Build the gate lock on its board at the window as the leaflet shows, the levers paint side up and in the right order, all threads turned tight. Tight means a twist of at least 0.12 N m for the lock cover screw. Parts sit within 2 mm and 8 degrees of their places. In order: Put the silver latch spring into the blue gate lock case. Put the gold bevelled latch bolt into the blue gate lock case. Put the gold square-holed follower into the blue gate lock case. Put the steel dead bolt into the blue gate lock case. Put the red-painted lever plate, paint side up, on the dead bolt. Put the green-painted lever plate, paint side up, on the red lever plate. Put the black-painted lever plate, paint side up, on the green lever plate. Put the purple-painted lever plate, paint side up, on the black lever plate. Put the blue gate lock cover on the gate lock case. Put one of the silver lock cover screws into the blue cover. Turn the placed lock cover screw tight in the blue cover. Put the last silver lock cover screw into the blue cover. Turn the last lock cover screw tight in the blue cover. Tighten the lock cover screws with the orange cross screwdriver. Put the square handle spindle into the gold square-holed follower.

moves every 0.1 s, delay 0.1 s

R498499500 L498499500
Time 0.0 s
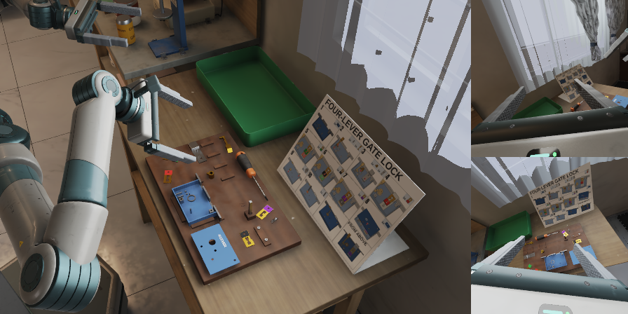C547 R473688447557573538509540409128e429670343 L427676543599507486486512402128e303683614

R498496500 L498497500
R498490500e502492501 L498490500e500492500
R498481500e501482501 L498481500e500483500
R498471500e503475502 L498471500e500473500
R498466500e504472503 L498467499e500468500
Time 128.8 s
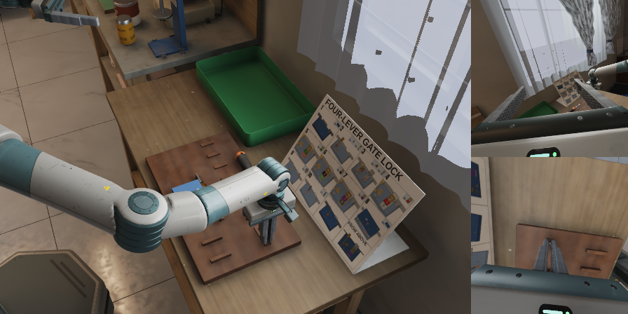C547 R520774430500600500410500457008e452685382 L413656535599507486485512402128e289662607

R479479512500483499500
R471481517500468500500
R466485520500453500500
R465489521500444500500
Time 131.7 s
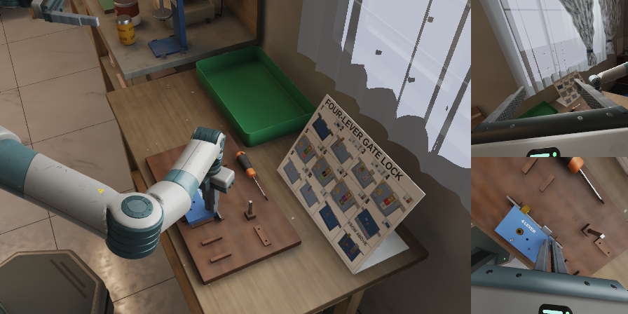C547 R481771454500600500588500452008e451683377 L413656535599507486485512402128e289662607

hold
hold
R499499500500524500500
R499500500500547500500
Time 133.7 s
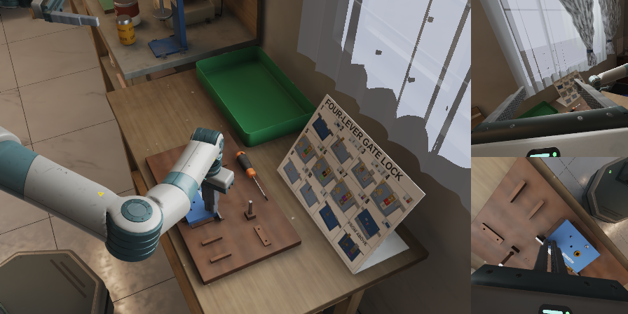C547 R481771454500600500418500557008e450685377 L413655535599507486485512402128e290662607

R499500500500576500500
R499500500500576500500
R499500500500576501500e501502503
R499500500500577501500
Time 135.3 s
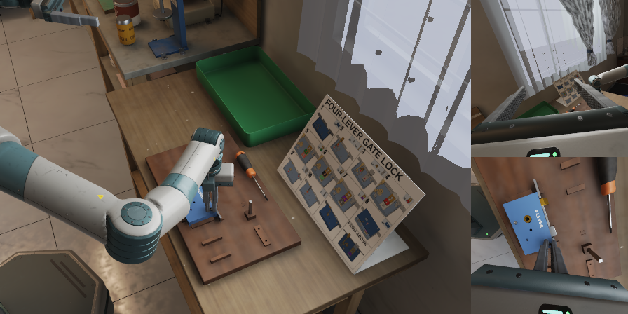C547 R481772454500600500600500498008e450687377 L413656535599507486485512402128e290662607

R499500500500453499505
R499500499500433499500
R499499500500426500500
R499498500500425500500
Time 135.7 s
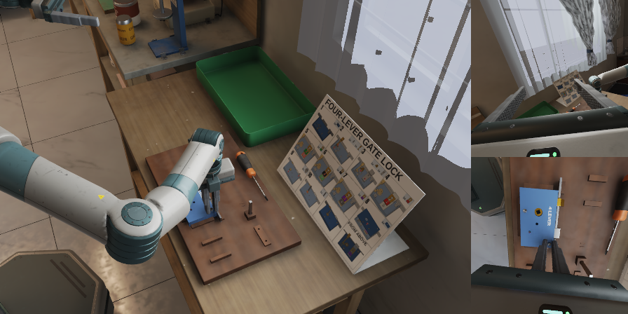C547 R481772454500600500584500555013e450687377 L413656535599507486485512402128e290662607

R499498500500425500500
R498499500500425500500
R499499500500425499500e502497503
R499499500500425499500
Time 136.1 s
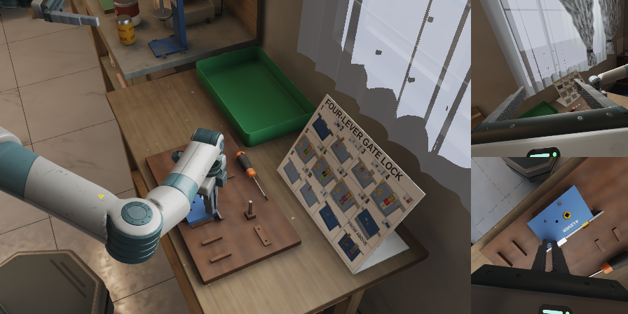C547 R481772454500600500515500599013e450686377 L413655535599507486485512402128e290662607

R499498500500425499500
R498498500500425500500
R498499500500425500500
R499499500500425500500
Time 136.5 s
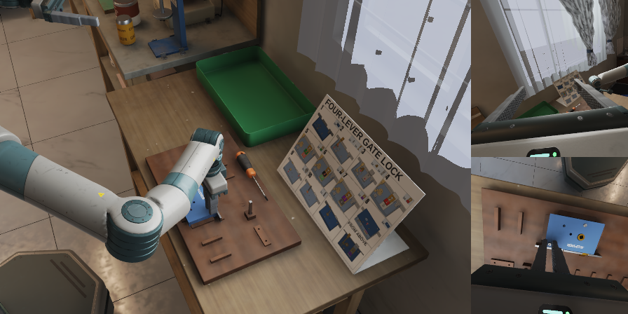C547 R481772454500600500445500583013e450685377 L413655535599507486485512402128e290662607

R499499500500425500500
R499499500500425499500
R499499500500424499500e502498503
R499499499500424499500
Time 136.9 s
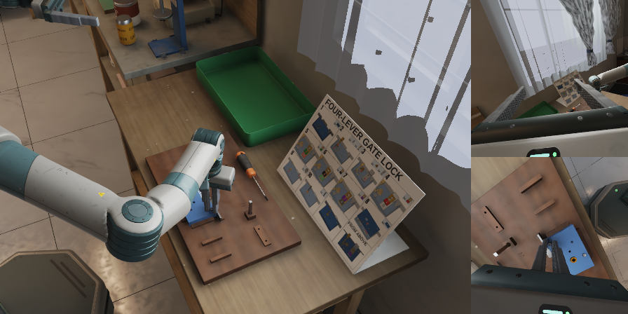C547 R481772454500600500400500504013e450685377 L413656535599507486485512402128e290662607

R499498500500425499500
R499498500500425500500
R498499500500425500500
R498499500500425500500
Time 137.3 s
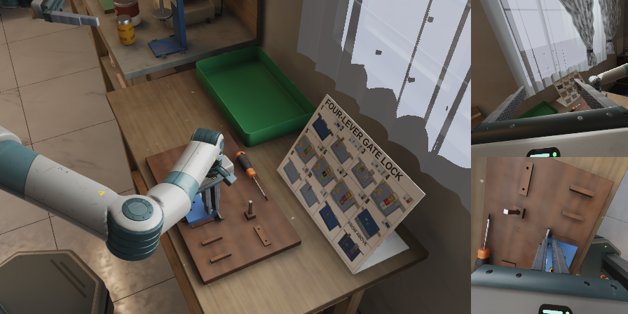C547 R481772454500600500431500428013e450684377 L413655535599507486485512402128e289662607

R498499500501425499500
R499499500501425499500e501497501
R499499499501425499500
R499499499500425499500
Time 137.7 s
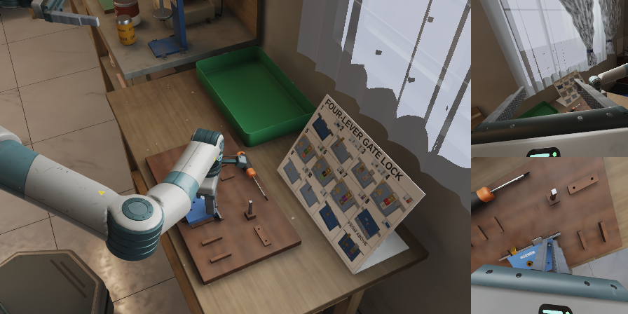C547 R481772454500600500507500400013e450684377 L413655535599507486485512402128e290662607

R499499500500425499500
R499499500500425500500
R499498501500441500500
R499498500500464500500
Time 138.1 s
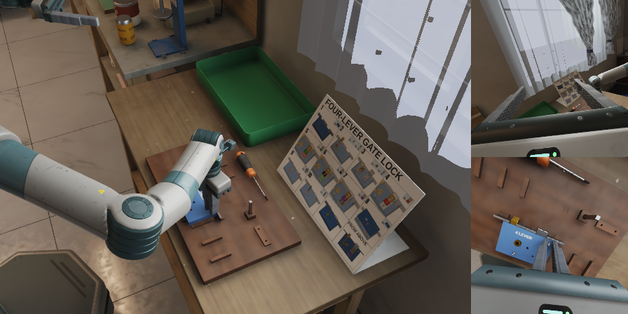C547 R481772454500600500577500437013e450683377 L413656535599507486485512402128e290662607

hold
hold
hold
hold
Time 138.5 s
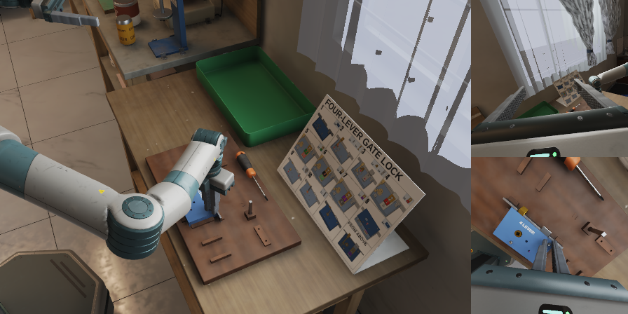C547 R482772454500600500585500448013e451683377 L413656535599507486485512402128e290662607

R498499500500524500487
R498499500500547500500
R498499500500567500500e501499502
R499499500500573500500
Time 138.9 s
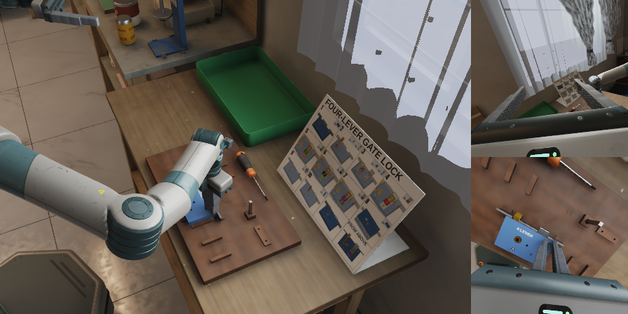C547 R481772454500600500559500419011e450684377 L413656535599507486485512402128e290662607

R499499500500575500500
R499498500500576500500
R499498500500576500500
R499498500500576501500
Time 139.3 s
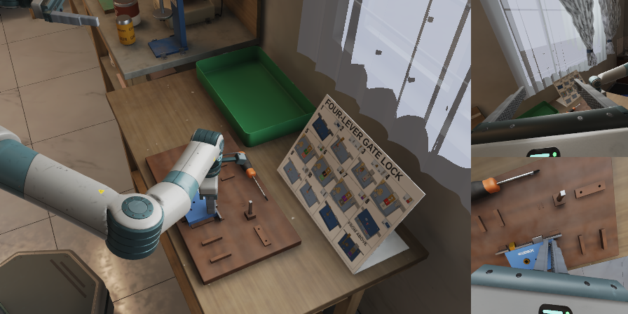C547 R481772454500600500479500402008e450684377 L413656535599507486485512402128e290662607

R499498500500576501500
R499498500500576501500
R499498500499576500500
R499498500499576500500e501500502
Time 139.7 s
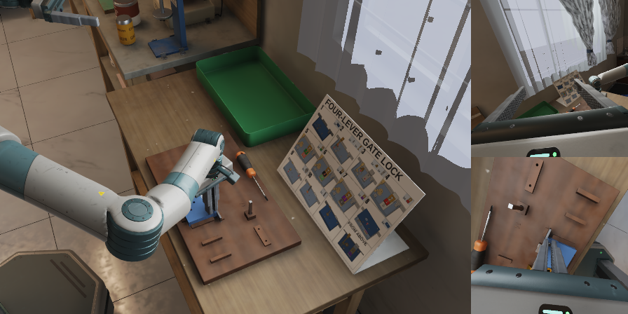C547 R481772454500600500418500443008e450684377 L413656535599507486485512402128e290662607

R499498500500576500500
R499498500500576500500
R499498500500576500500
R499498500500576500500
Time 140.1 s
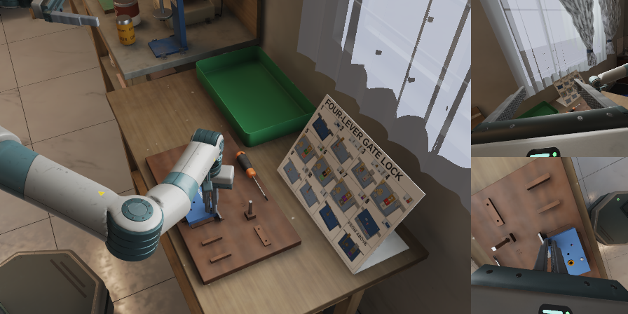C547 R481772454500600500406500534008e450685377 L413656535599507486485512402128e289662607

R499498500500576500500
R499498500500576500500
R499498500500576500500
R499498500500576500500
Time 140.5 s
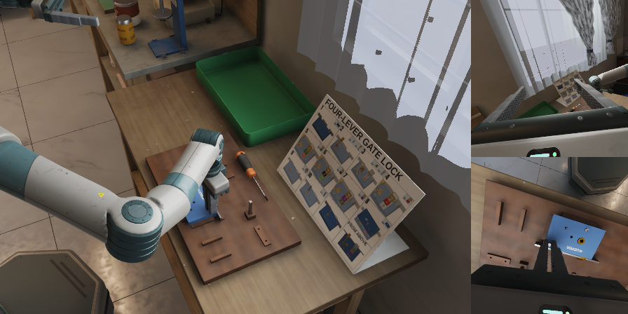C547 R481772454500600500463500593008e450686377 L413655535599507486485512402128e289662607

R499498500500576500500e501500502
R499498500500576500500
R499498500500576500500
R499498500500576500500
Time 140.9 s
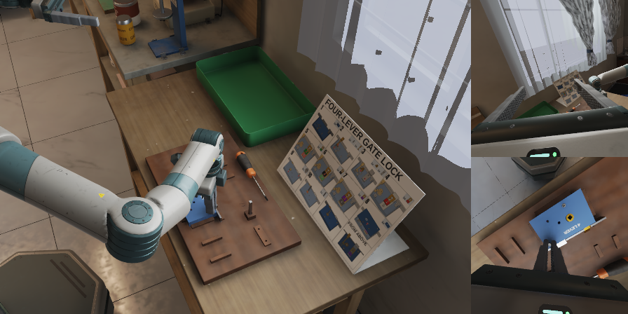C547 R481772454500600500545500589008e450686377 L413656535599507486485512402128e289662607

R499498499500576500500
R499498499500576500500
R499498499500575500500
R499498499500559500500
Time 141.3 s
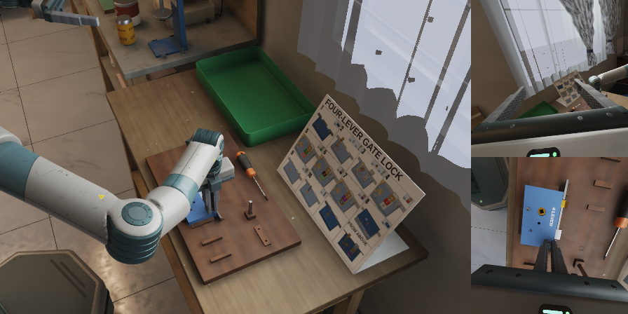C547 R481772454500600500597500525008e450687377 L413656535599507486485512402128e289662607

R499498499500536500500
hold
hold
hold
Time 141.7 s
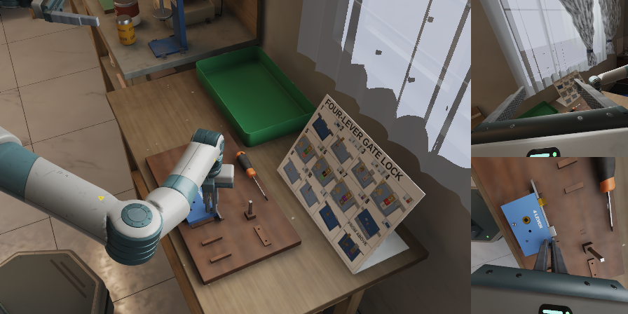C547 R481772454500600500600500494008e449688377 L413656535599507486485512402128e290662607

hold
R499498499500476499510
R499498499500453499505e502497503
R499498500500433499500
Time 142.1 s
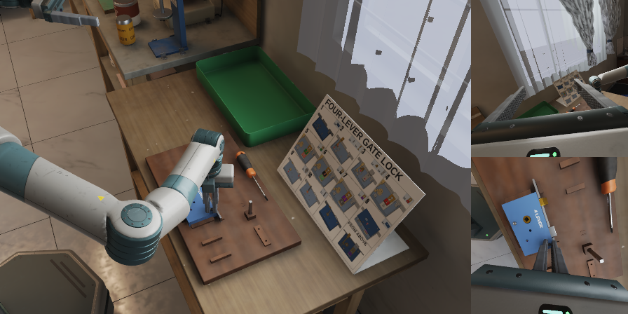C547 R481772454500600500599500513017e449687376 L413655535599507486485512402128e290662607

R498499501500426499500
R498499500500424500500
R499499500500424500500
R499498499500424500500
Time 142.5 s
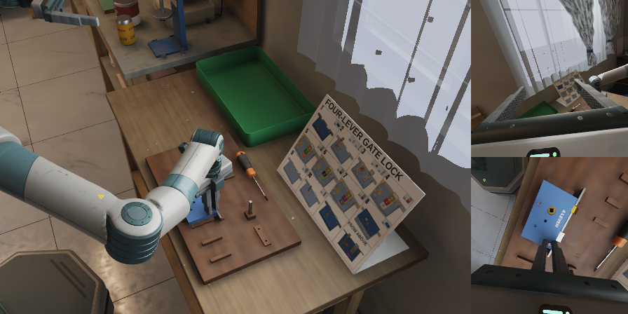C547 R481772454500600500566500575013e450686377 L413656535599507486485512402128e290662607

R499499500500424499500
R498499500500424499500e502497503
R498499500500424499500
R498498500500425499500
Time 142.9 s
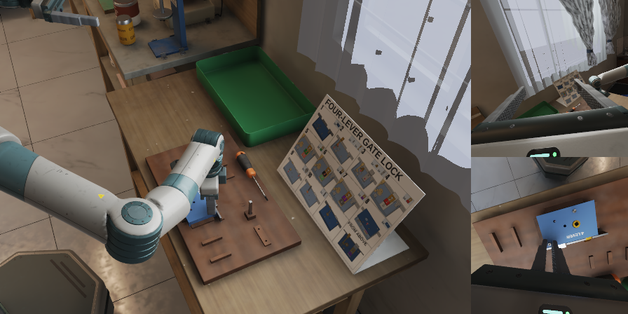C547 R481772454500600500476500597013e450685377 L413655535599507486485512402128e290662607

R499498500500425499500
R499498500500424499500
R499499500500424499500
R499499500500424500500
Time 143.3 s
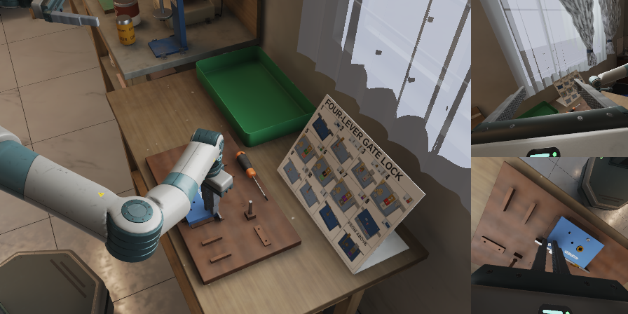C547 R481772454500600500412500547013e450685377 L413656535599507486485512402128e290662607

R499499500500424500500
R499498500500424499500
R499498500500424499500e502497503
R499498499500424499500
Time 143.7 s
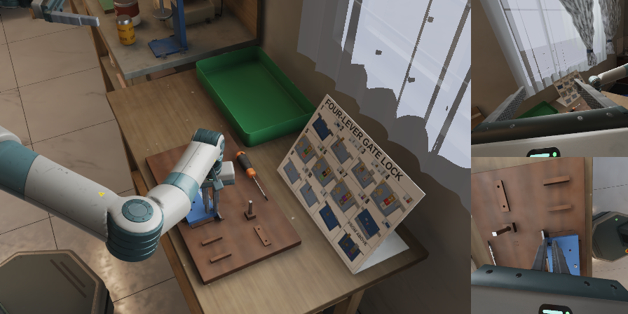C547 R481772454500600500407500464013e450685377 L413656535599507486485512402128e290662607

R499498499500424499500
R499499499500424499500
R498499500500424499500
R498499500500425500500
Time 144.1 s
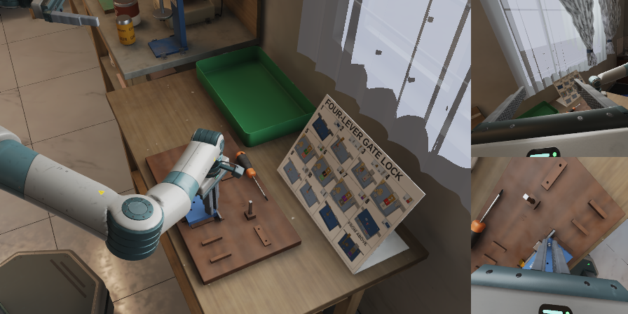C547 R481772454500600500455500411013e450684377 L413656535599507486485512402128e290662607

R499498500500425500500
R499498500500424500500
R499498500501424499500e502497503
R498499500501425499500
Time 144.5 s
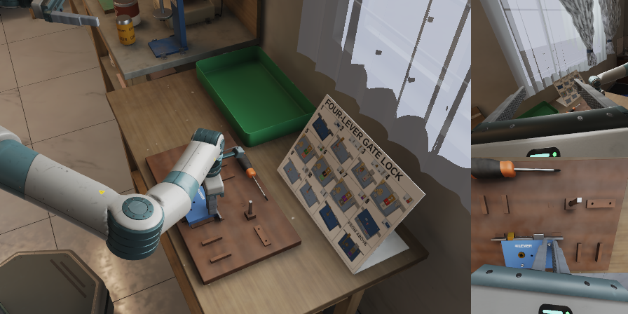C547 R481772454500600500547500412013e450684377 L413656535599507486485512402128e290662607

R499499500500441499500
R499499500500464500500
hold
hold
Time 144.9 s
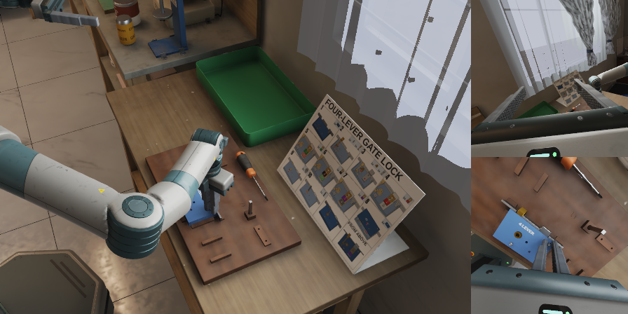C547 R482772454500600500585500447013e451683377 L413655535599507486485512402128e290662607

hold
R498498500
R498498500500507500487
R498498500500528500500
R499499500500551500500
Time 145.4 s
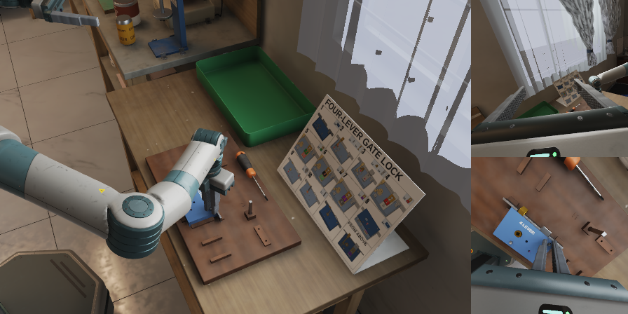C547 R481772454500600500583500445008e451683377 L413655535599507486485512402128e289662607

R499499499500567500500
R499499499500574500500
R499499500500575500500
R499499500499576500500e501502503
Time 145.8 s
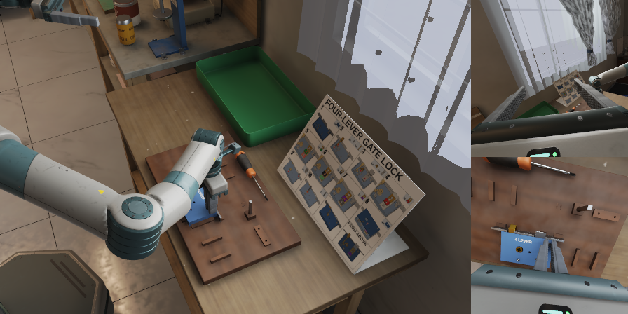C547 R481772454500600500537500407008e450684377 L413656535599507486485512402128e290662607

R499499500499576500500
R499499500499576500500
R499499500500576500500
R499499500500576500500
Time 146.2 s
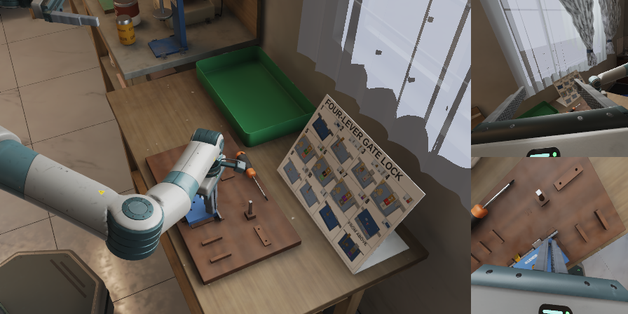C547 R481772454500600500445500416008e450684377 L413656535599507486485512402128e290662607

R499499500500576500500
R499499500500576500500e501500502
R499499500500576500500
R499499500500576500500
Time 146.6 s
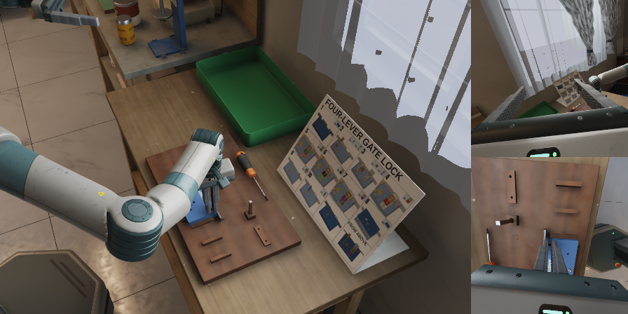C547 R481772454500600500401500486008e450684377 L413656535599507486485512402128e290662607

R499499500500576500500
R499498500500576500500
R499498500500576500500
R499498500500576500500
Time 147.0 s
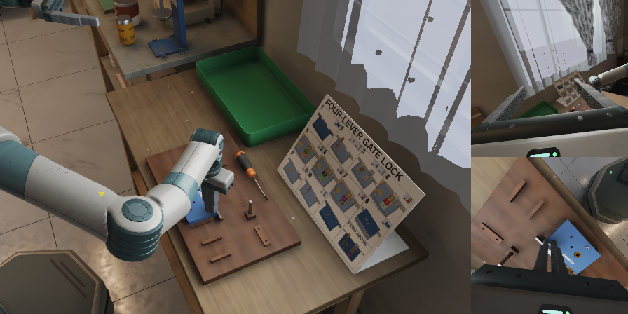C547 R481772454500600499424500565008e450685377 L413656535599507486485512402128e290662607

R499498500501576500500
R499498500501576500500e500501501
R499498500500576500500
R499498500500576500500
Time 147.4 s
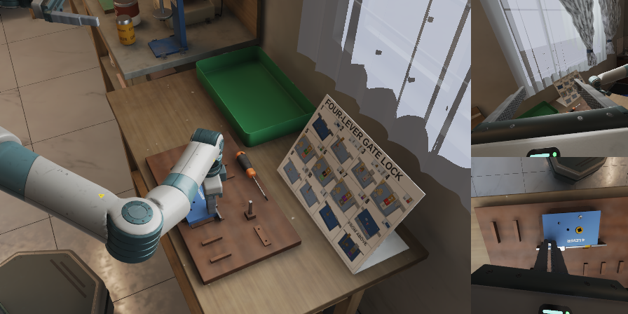C547 R481772454500600500498500600008e450686377 L413655535599507486485512402128e290662607

R499498500500576500500
R499498500500576500500
R499498500500576500500
R499498500500576500500e501501502
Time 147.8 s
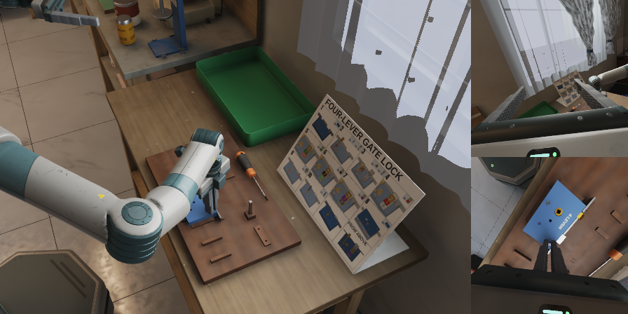C547 R481772454500600500566500575008e450687377 L413656535599507486485512402128e290662607

R499498500500573500500
R499498500500555500500
hold
hold
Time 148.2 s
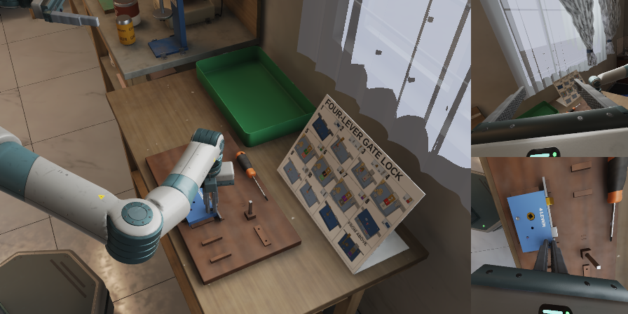C547 R481772454500600500600500504008e450687377 L413656535599507486485512402128e290662607

hold
hold
hold
R499498499500477499510
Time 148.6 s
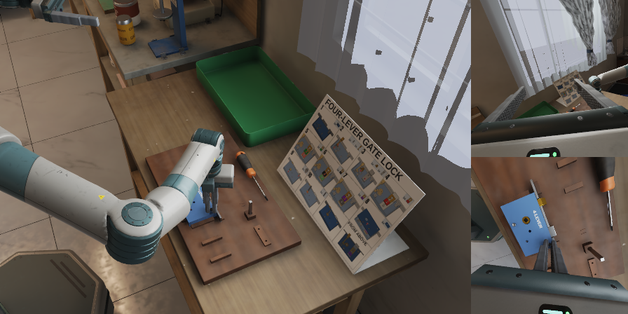C547 R481772454500600500600500494008e450687377 L413655535599507486485512402128e289662607

R499498499500453499505
R499498499500433499500
R498499500500427500500
R499499500500425500500
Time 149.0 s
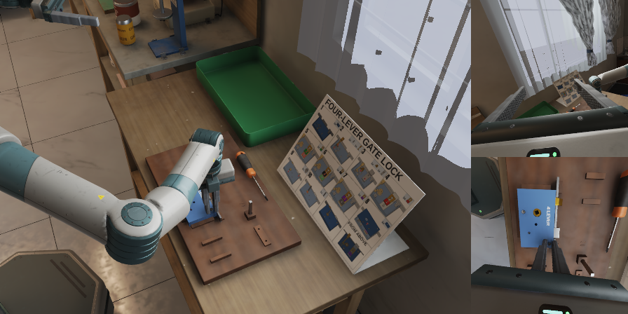C547 R481772454500600500586500551013e450687377 L413656535599507486485512402128e290662607

R499499500500424500500
R499499500500424500500e502497503
R498498500500424500500
R499498500500424499500
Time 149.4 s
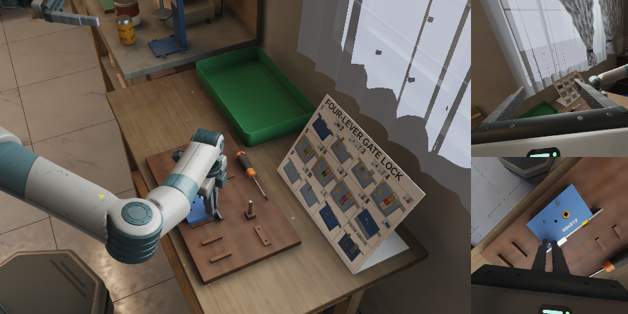C547 R482772454500600500529500596013e450686377 L413656535599507486485512402128e290662607

R498498500500424499500
R499499500500424499500
R499499500500424500500
R499499500500424500500
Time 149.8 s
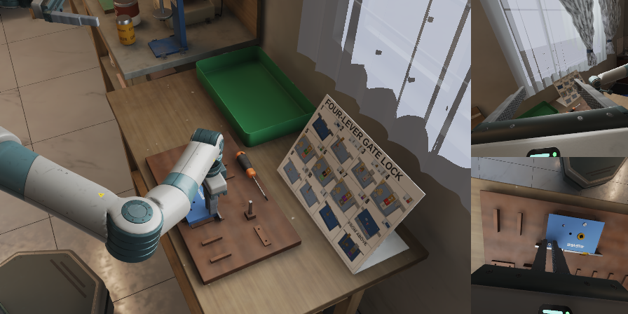C547 R481772454500600500439500579013e450685377 L413656535599507486485512402128e290662607

R498499500500425500500
R498499499500425499500e502497503
R499499499500424499500
R499498500500424499500
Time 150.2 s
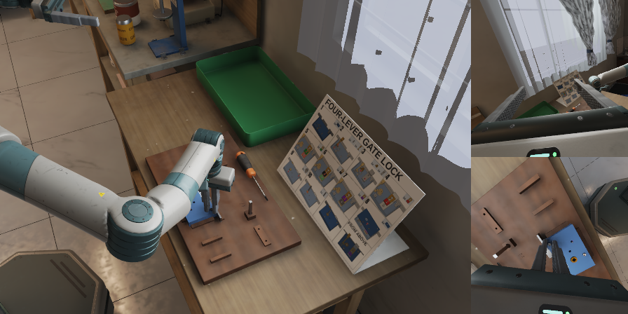C547 R481772454500600500400500506013e450685377 L413656535599507486485512402128e290662607

R499498500500424499500
R499498500500424499500
R499499500500424500500
R499499500500424500500
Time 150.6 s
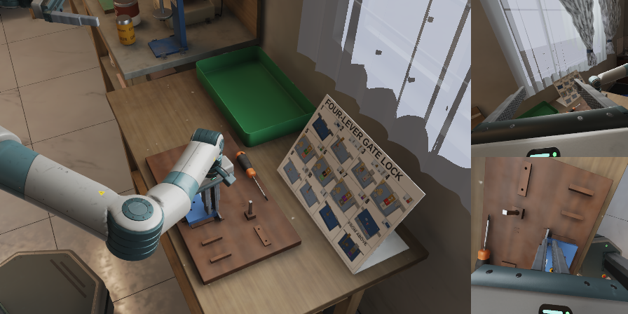C547 R481772454500600500429500429013e450684377 L413656535599507486485512402128e290662607

R498499500500424500500
R499498500501424499500
R499498500501424499500e501497501
R499498499500424499500
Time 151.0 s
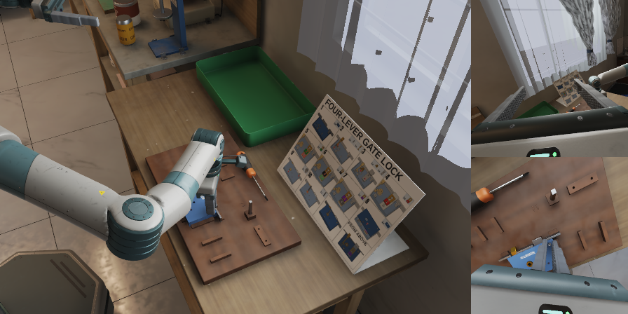C547 R481772454500600500496500400013e450684377 L413656535599507486485512402128e290662607

R498498500500424499500
R498499500500425500500
R499499500500441500500
R499499500500464500500
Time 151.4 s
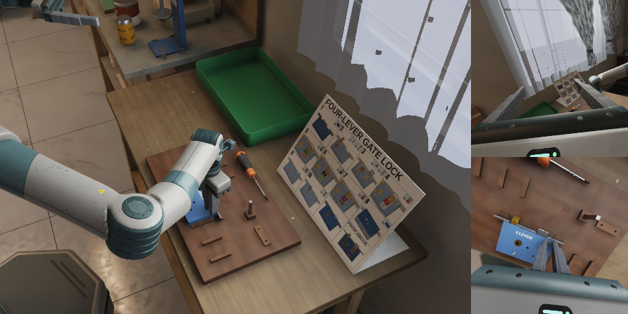C547 R481772454500600500577500437013e451683377 L413656535599507486485512402128e290662607

hold
hold
hold
hold
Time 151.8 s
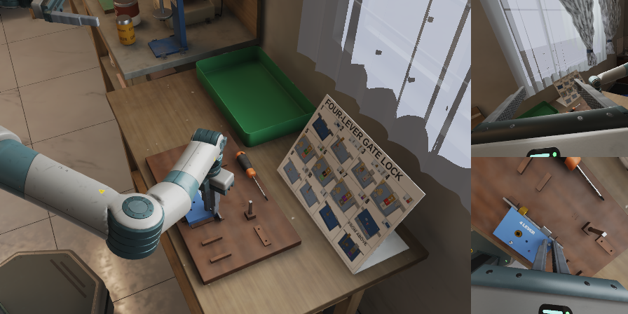C547 R481772454500600500585500448013e451683377 L413656535599507486485512402128e290662607

R499498500500524500487
R499498500500548500500
R499498500500567500500e501500502
R499498499500574500500
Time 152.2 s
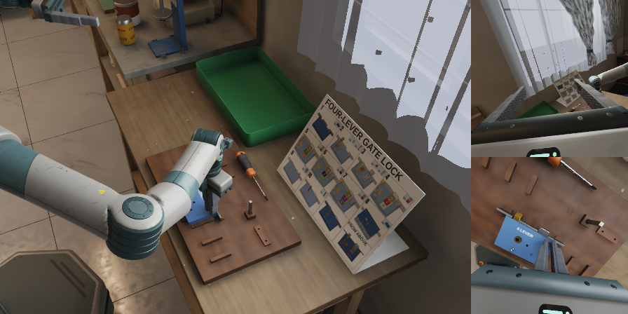C547 R481772454500600500559500419008e450684377 L413656535599507486485512402128e290662607

R499498499500575500500
R499498499500576500500
R499498500499576500500
R499498500499576500500
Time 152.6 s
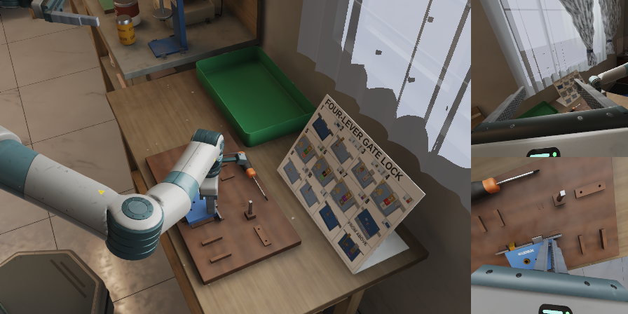C547 R481772454500600500478500402008e450684377 L413656535599507486485512402128e289662607

R499498500499576500500
R499498500500576500500e501500502
R499498500500576500500
R499498500500576500500
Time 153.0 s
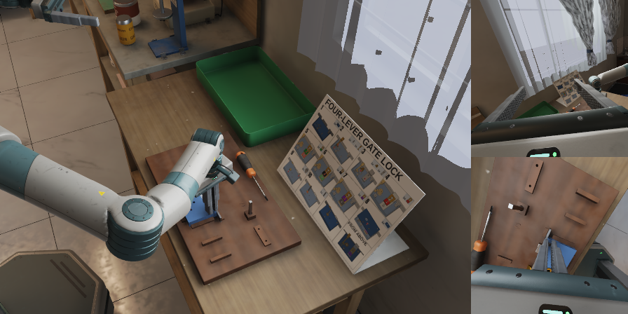C547 R481772454500600500412500452008e450684377 L413656535599507486485512402128e290662607

R499498500500576500500
R499498500500576500500
R499498500500576500500
R499498500500576500500
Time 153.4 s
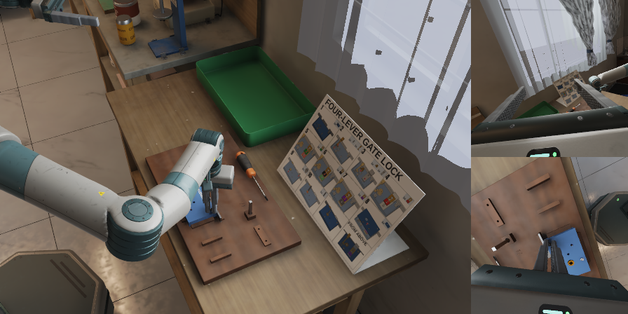C547 R481772454500600500406500534008e450685377 L413656535599507486485512402128e289662607

R499498500500576500500
R499498500500576500500e501500502
R500498500500576500500
R500498500500576500500
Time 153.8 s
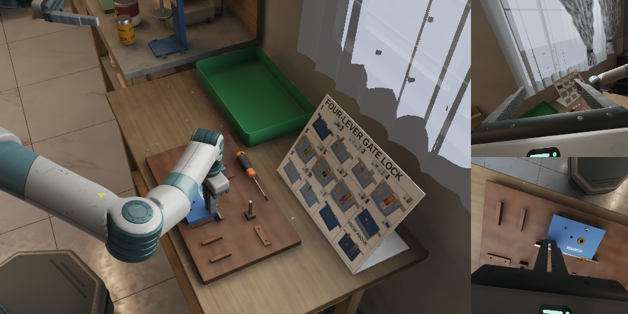C547 R481772454500600500463500593008e450685377 L413655535599507486486512402128e289662607

R500498500500576500500
R500498500500576500500
R500498500500576500500
R500498500500576500500
